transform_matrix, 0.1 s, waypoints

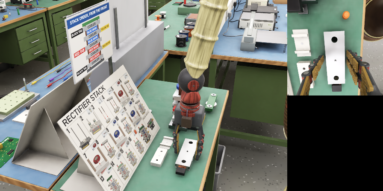R 543 21 23, 0 0 -100, -94 33 0, 64. Camera 665 861 703, 3 -88 -48, -100 -2 -2
matrix: -0.331 -0.944 -0.004 0.543 -0.944 0.331 -0.005 0.021 0.006 0.002 -1.000 0.023; gripper: 0.064

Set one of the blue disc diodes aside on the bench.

matrix: -0.328 -0.945 -0.003 0.543 -0.945 0.328 0.000 0.020 0.001 0.003 -1.000 0.038
